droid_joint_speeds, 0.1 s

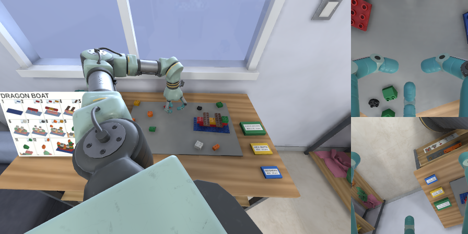R joints 113 35 -80 105 -116 136 114, 426 -153 382, 0 0 -100, 0 100 0, 142, tips 0 -82 147, 71 41 147, -71 41 147. L joints 95 90 -109 100 -118 90 -49, 343 562 83, 0 -1 -100, 84 -54 1, 35, tips 0 26 133, 22 -12 133, -22 -12 132. Torso joints 335. Base. Head 59 46. Camera 66 71 611, 35 60 -72, 86 -51 0

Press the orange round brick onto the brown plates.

[0.00, 0.00, 0.00, -0.01, 0.00, 0.00, -0.01, 0.00, 0.000, 0.000, 0.000, 0.000, 0.000, 0.000, 0.000, 0.000, 0.000, -0.14, 0.36, 0.03, -0.17, 0.01, -0.08, -0.31, 0.75, 0.000, 0.000, 0.000, 0.000, 0.000, 0.000, 0.000, 0.000, 0.000, 0.000, 0.000, 0.000, 0.00, 0.00, 0.00]
